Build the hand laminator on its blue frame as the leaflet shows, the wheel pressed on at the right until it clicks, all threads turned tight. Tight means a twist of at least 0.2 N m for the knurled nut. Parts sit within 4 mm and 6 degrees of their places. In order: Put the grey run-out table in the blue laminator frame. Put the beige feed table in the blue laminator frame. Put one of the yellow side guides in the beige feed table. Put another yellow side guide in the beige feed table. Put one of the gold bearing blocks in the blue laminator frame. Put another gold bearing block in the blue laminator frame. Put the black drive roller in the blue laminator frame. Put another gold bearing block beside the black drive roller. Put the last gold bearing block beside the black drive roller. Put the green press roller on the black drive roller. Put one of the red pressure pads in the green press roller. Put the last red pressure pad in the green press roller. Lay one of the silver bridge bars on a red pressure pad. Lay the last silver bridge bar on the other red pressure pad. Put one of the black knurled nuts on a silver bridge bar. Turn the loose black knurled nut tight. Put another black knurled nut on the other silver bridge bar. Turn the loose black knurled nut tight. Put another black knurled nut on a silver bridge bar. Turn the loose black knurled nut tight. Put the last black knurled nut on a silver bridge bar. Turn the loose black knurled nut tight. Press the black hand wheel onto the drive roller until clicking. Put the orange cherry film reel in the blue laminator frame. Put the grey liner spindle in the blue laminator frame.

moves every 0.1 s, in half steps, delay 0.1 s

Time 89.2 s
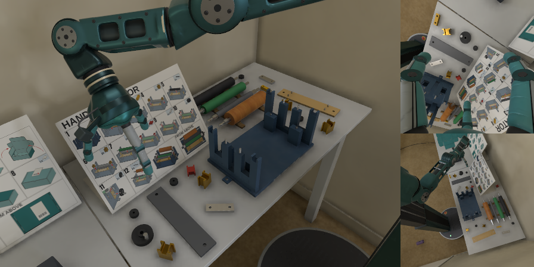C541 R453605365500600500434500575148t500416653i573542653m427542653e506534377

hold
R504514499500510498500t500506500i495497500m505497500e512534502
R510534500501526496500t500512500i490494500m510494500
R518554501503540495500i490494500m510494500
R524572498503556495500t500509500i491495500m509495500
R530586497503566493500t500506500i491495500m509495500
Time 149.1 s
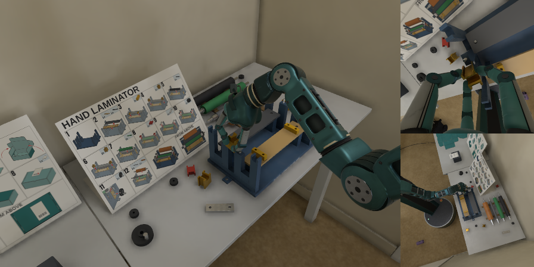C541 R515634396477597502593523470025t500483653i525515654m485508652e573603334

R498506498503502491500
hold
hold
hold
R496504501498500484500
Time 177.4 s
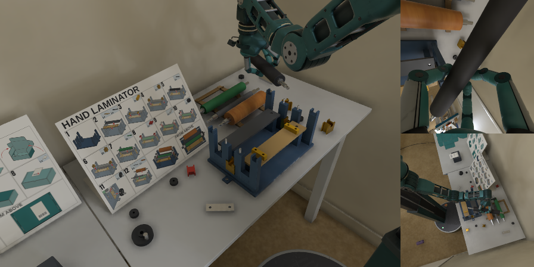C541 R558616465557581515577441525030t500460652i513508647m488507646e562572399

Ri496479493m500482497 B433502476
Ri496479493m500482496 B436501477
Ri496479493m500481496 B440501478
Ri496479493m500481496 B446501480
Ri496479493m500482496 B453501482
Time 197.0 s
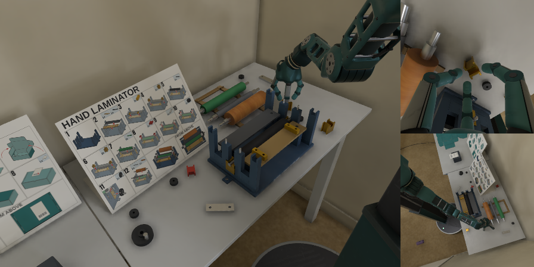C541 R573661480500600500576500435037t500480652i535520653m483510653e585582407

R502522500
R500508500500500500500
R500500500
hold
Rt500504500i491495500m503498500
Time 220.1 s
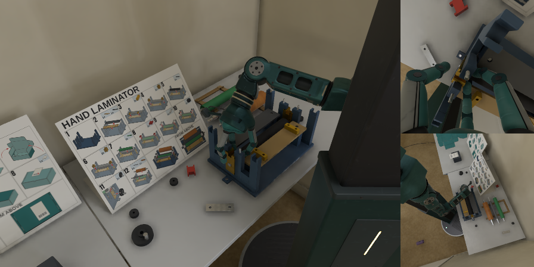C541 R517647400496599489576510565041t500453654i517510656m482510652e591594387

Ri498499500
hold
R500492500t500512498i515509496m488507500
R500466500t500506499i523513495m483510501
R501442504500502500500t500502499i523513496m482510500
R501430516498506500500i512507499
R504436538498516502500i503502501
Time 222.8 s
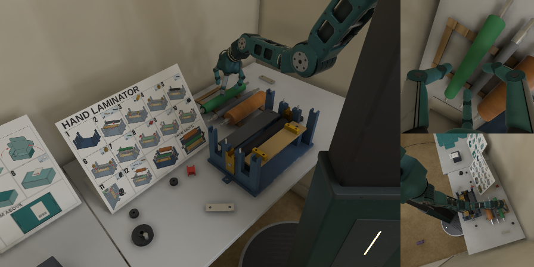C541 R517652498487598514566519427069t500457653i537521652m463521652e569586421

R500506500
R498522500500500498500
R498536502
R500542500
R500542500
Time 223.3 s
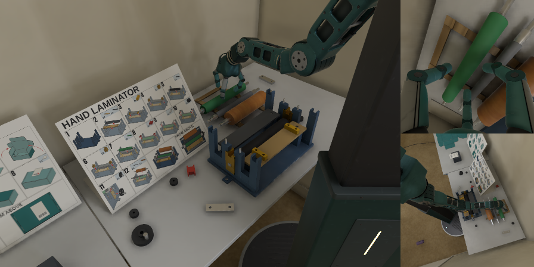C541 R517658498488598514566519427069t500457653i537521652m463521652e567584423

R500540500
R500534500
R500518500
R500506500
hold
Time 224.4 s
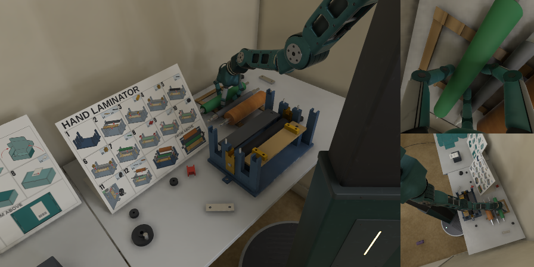C541 R517666498487598514566519427053t500465653i530518653m470518653e565582426

Rt500516493i481489492m518489492
Rt500529485i467481480m533481480
Rt500536481i461477473m539477473
Ri467481477m533481478
Ri475486484m525486484
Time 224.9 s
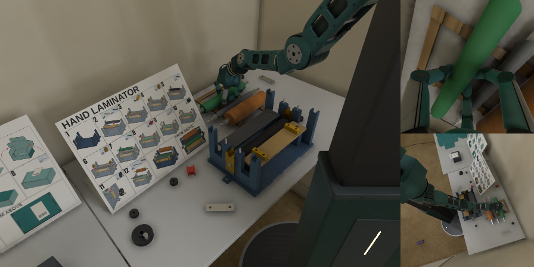C541 R517667498488598513566518427030t500460653i513507644m487507644e565582426

Rt500542481i484490491m516490491
Ri487491493m513491493
Ri487490492m513490492
Ri486489491m513489491
Ri486488491m513489491
R500492500i487488491m513488491
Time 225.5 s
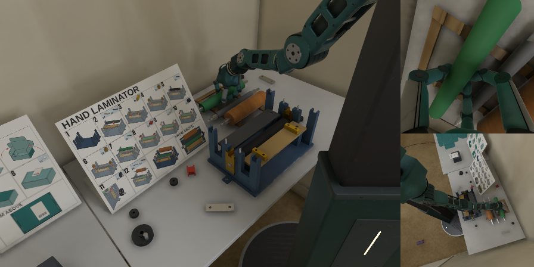C541 R517666498488598514566518427028t500459653i512507645m489507645e565582427

R500490500t500543480i487487491m512488491
Ri488487490m512487491
Ri488486491m511486491
Ri489486491m511486491
Ri489486491m511486491
R500494500i489485491m510486491
R502490500i490485492m510485492
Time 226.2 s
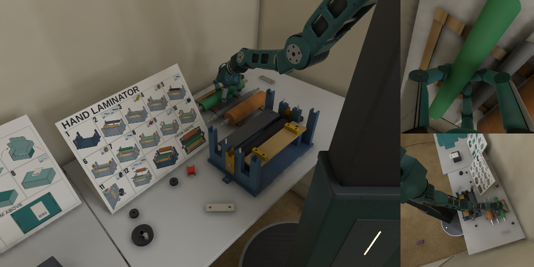C541 R517666498488598514566518427028t500459653i512507645m489507645e565583426

R500484500502498500500i490485492m509485492
R500478498i491485492m509485492
R497468496503488495500i491484491m509485492
R496454490506472489500t500543479i491484491m508485492
R494446485512454484500i492484492m508485492
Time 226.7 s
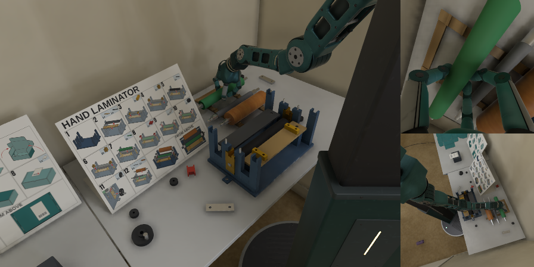C541 R517660498490598515571517432028t500459653i512507645m488507645e567584423

R491444479517438481500i493484492m507484492
R489446480519428481500i493484493m507484493
R490448477517426481500i494484493m506484493
R491450479518424485500i494483493m506484493
R493456479517422489500i494483493m505484493
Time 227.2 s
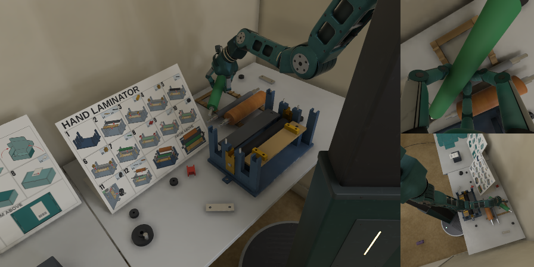C541 R514647493495597526599508488028t500459653i512507645m488507645e569586419

R499460478517422489500i495483494m505483494
R502464477517424491500i495483494m504483494
R506470477519424493500i496483494m504483494
R510476476521424493500i496483494m504483494
R517482477523424492500i497482494m503483494
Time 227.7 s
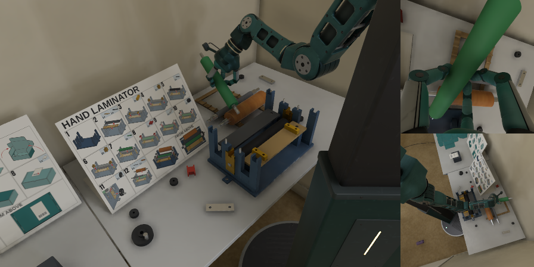C541 R514638487482592535583495556029t500459653i512507645m488507645e571587419

R519488477525426492500t500544478i497482494m503482494
R520494475529428489500i497482494m502482494
R522498472531428489500i497482494m502482494
R521500468531428489500i497482494m502482494
R521504466531428489500i497482495m502482495
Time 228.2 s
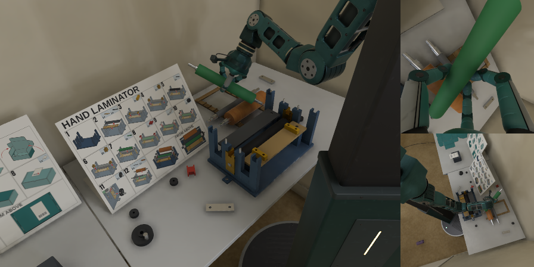C541 R518636481464584540528469591029t500460653i512507645m488507645e574589414

R518504463532430487500i498482495m502482495
R516504461532430485500i498482495m502482495
R514504459530428483500i497482495m502482495
R512502460528428483500i497482495m502482495
R510500460528428483500i498482495m502482495
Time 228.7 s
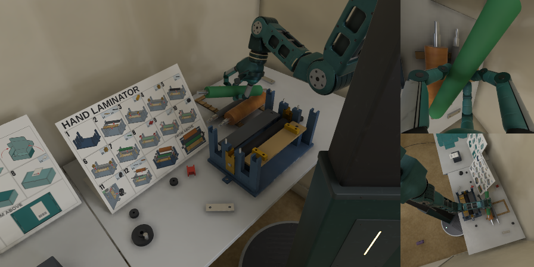C541 R522638470449579534463444574029t500460653i512507645m488507645e577592406

R510500460527428481500i497482494m502482495
R508498460527428480500i497482494m502483495
R508494462525428480500i498482495m502483495
R508490462523428480500i498482495m502483495
R510488462523428478500i498482495m502483495
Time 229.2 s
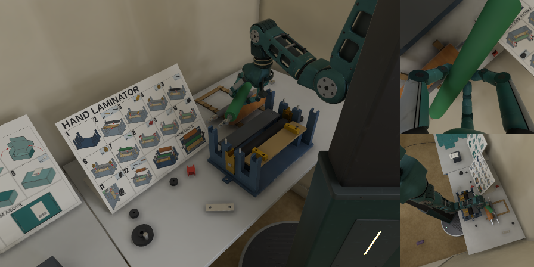C541 R524638460445582518420443518029t500460653i512507645m488507645e580593399

R510484462523426480500i498482495m502483495
R512478460523426480500i498482495m502483496
R514472457522426482500i498482495m502483496
R517470455520426483500i498482495m502483496
R519468452520426485500i498482495m502483495
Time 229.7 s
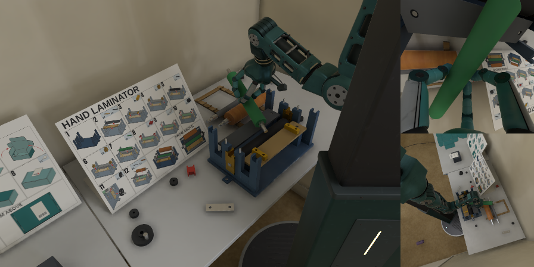C541 R527633448455589500423461450029t500460653i512507645m488507646e584594393

R520466450518424487500t500542481i480488485m520489485
R522468448518424487500
R524474446518424487500
R524482448518424485500i482489487m518490488
R526490449518424485500
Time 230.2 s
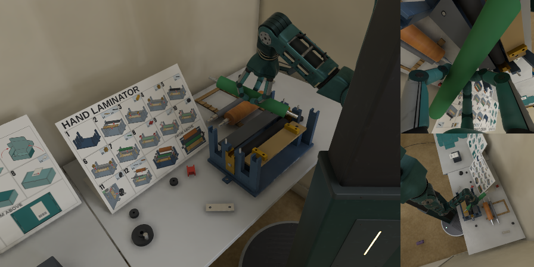C541 R533626434472595489472481406027t500459653i511506645m489506644e593593385

R527498451518426483500
R527508455518426483500
R526518459517426481500
R527526463519426481500
R526532470518434483500
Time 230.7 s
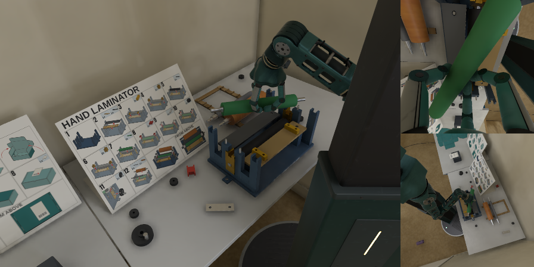C541 R541629422496600494539496408027t500459653i511506645m489506645e607591379

R523538476514450486500
R514530486509468493500
R505512493504486497500
Rm518489487
hold
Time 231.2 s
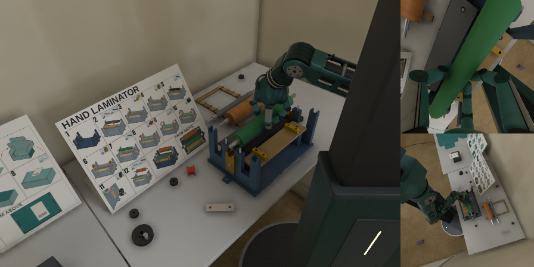C541 R545636418506600503567499426027t500459653i511506645m489506645e614589379

R500496500
hold
hold
R502500500
hold
hold
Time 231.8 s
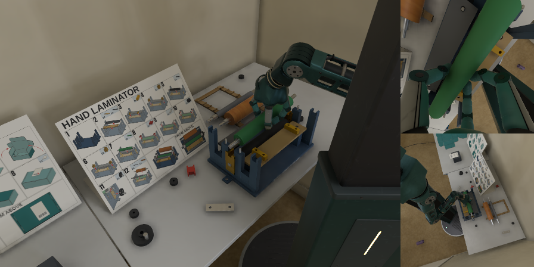C541 R545636418506600503567498425027t500459653i511506645m489506645e614588378

hold
R500508500502500502500
R500520500
R502522500500500502500
R500518500
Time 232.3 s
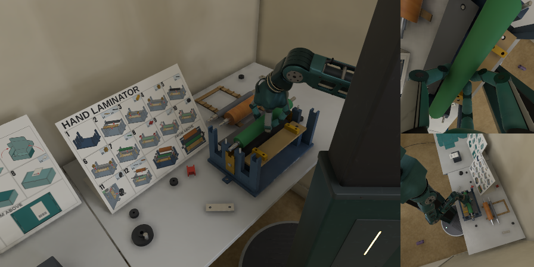C541 R545640418505600503567499425027t500459653i511506645m489506645e615588378

R500516500
R500514500
R500510500
R500506498
R497502496
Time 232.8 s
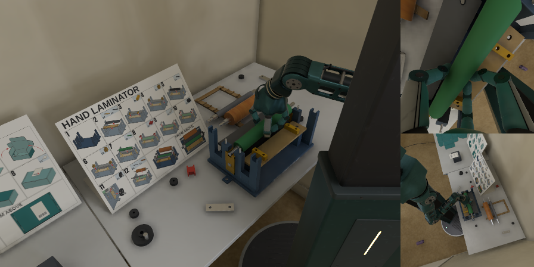C541 R545645418505600503567499425027t500459653i511506645m489506645e615588378

R497502496
R498502498499500504500
R500504500497500507500
R502504502495500507500
R502504502495500507500
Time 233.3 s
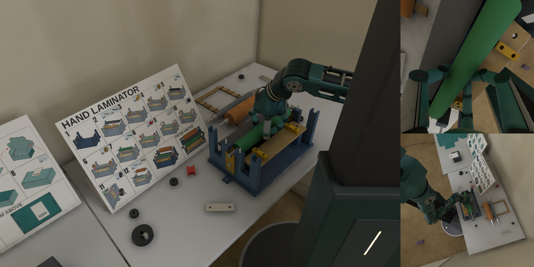C541 R544646418501600501567500425027t500459653i511506645m489506645e615588376

R502502500
R500500500
R500500500
R500500500
R500500500
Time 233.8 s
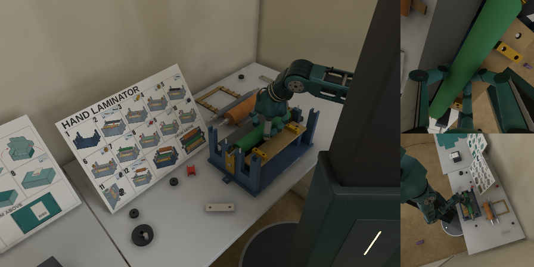C541 R544648418499600500567500425027t500459653i511506645m489506645e616587375

hold
hold
R500502500500500498500t500539484i485491490m515491490
Rt500525492i499500500m501500500
Rt500506499i518510507m482510507
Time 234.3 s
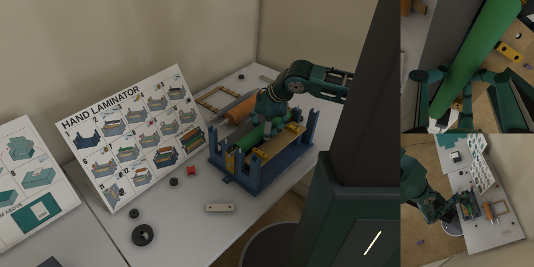C541 R544648418500600500567500425028t500459653i512507645m489507645e616587375

Rt500500499i524514508m476514508
Ri526515506m474515506
Ri516509502m484509502
Rt500499500i508505501m492505501
hold
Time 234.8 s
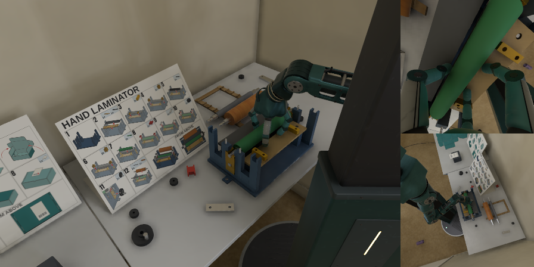C541 R544648418500600500567500425068t500458652i537521652m463521652e615588376

R502488500
R502462500
R499438504500502502500t500502500i499499500m501499500
R492426513498504502500i498499500m502499500
R483420533499508504500
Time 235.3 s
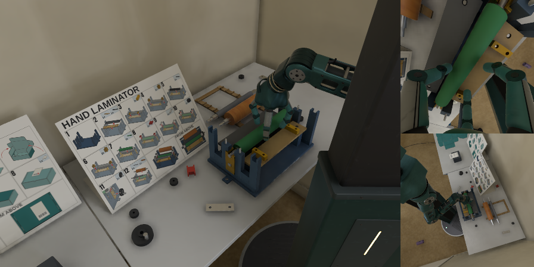C541 R544636419499600499565500424069t500459652i537522653m462522653e613588375

R471418557500512510500
R465416576498514514500
R464416583496514515500
R467416584497512517500
R468416582495512519500
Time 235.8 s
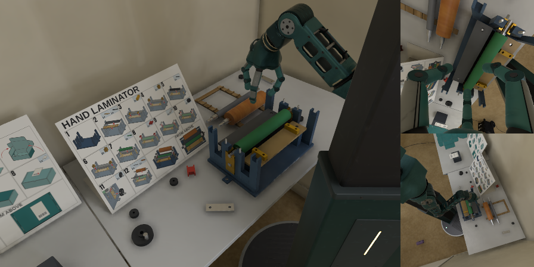C541 R535614438486599498556507417067t500459652i536521653m463521653e592593385

R470416582495512521500
R472416579497512521500
R475426571497512519500
R482442553496510513500
R489462534497506509500
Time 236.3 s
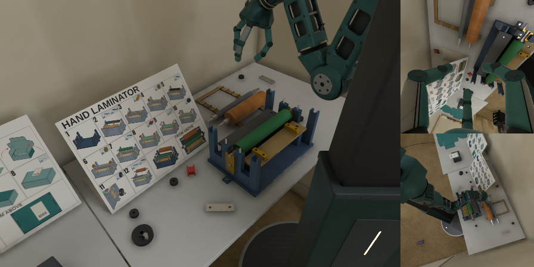C541 R528593458469595497545512411067t500459652i536521653m463521653e576591408

R496482515
hold
R500500498500500500500
hold
B501500504
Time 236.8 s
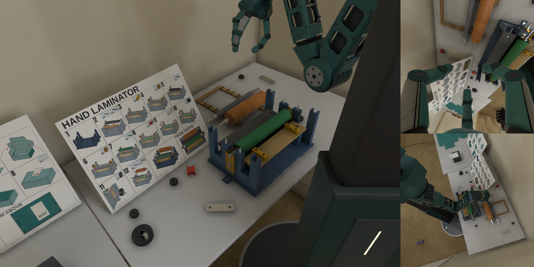C541 R527591459467594497544512411067t500459652i536521653m463521653e575590410

B506500514
B512500530
B518501549
R499502504 B523502564
R496502503 B527502575
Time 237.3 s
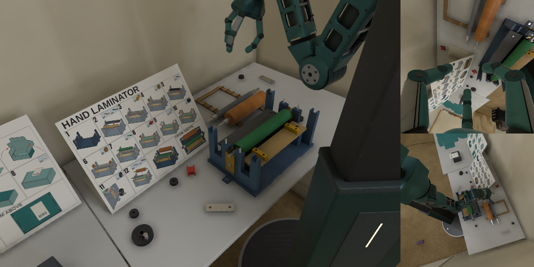C541 R519591460467594493552512416067t500459652i536521653m463521653e571590416

B529503583
R498500498 B530503587
B530504584
B528504578
B525503568
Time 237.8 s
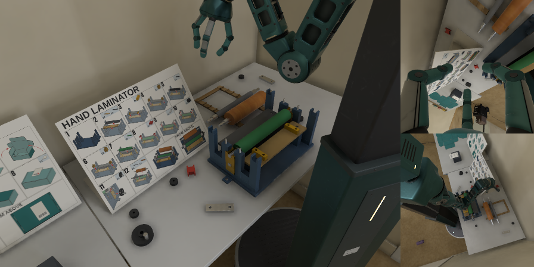C541 R496591454470594485573512433067t500459652i536521653m463521653e558590425

B521503554
B515502540
R502498500 B509502523
hold
R504498499
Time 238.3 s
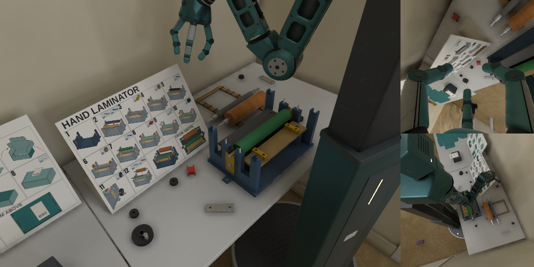C541 R486591449473594481581512443067t500459652i536521653m463521653e552590429

hold
hold
hold
hold
hold
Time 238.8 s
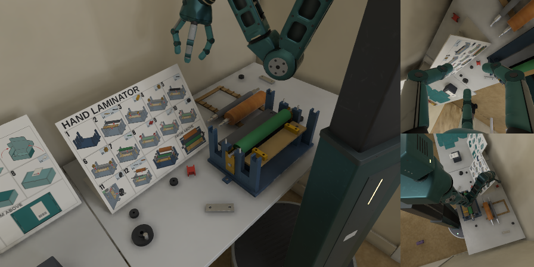C541 R487591450472594481581512443067t500459652i536521653m463521653e552590429

hold
B500500500
R500508500e500508500
R500524500e500524500
R500540500e502538500
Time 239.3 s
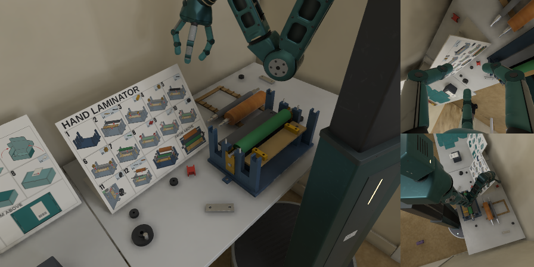C541 R487593450472594481581512442067t500459652i536521653m463521653e552593429

R500550500e506544497
R500550500e506544497
R500546500e504544497
R500540500e498542500
R500528500e489538506
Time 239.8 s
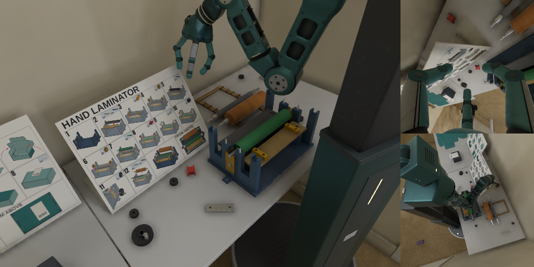C541 R487606450472594481581512442067t500459652i536521653m463521653e553604428

R500512500
hold
hold
hold
hold
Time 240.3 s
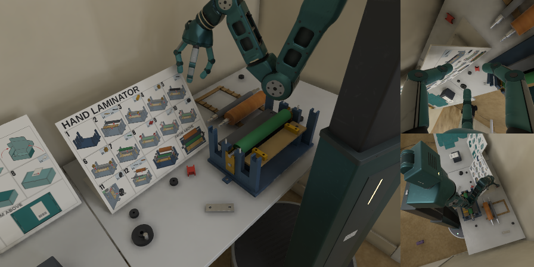C541 R487607449472594481581512442067t500459652i536521653m463521653e552607429

R492472515493506497500t500503500i496498499m504498499
R479448536485512494500t500509500i492495499m508495499
R459448563477522494500t500512500i489494500m511494500
R444462584472528490500t500512500i490494500m510494500
R436484595470534489500t500504500
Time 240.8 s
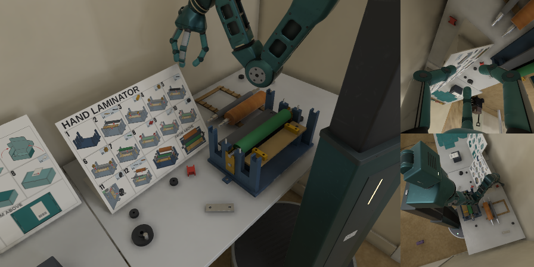C541 R479598461474592470572498430045t500470652i527516653m473516653e537598443

R435508591470538489500t500509497i489494496m511493496
R444550566474532492500t500502500i499499500m502499500
R453586536481524497500t500504499i495497498m505497498
R463612510484522502500t500514494i483490491m517490491
R469622495486520504500t500501500i499500500m501500500
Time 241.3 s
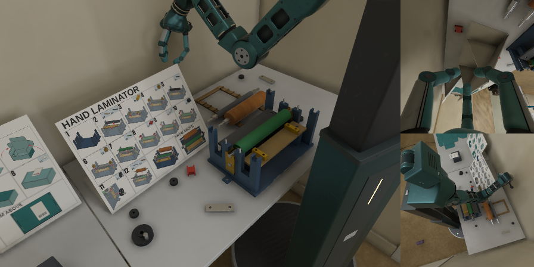C541 R465612476469585457551476417024t500479650i517510649m483510650e534594450

R472626486486518504500t500509497i490494496m511494496
R473628484488518504500t500492504i510506506m490506506
R472626486491518506500
R468618489491516507500
R469606495493512509500
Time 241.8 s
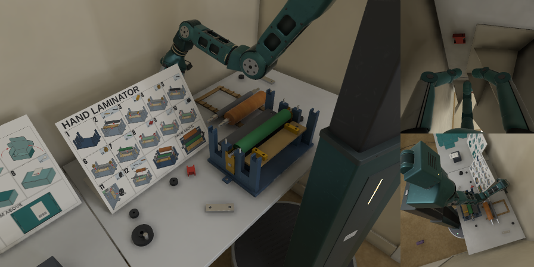C541 R456645473459578452539467414029t500477652i520511652m481511652e538598444

R471592498495510509500
R480578501497510507500
R488562500
R496536499502504502500
hold
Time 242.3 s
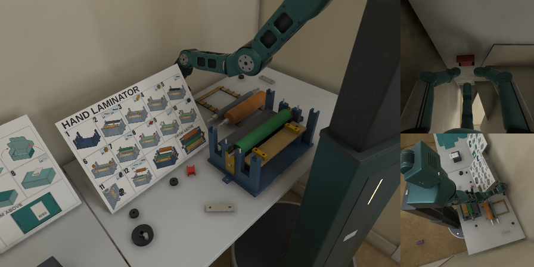C541 R451662474453574452535466413031t500476652i521512652m479512652e534595446

hold
hold
Rt500487500i511506500m509495500
Rm510494500
hold
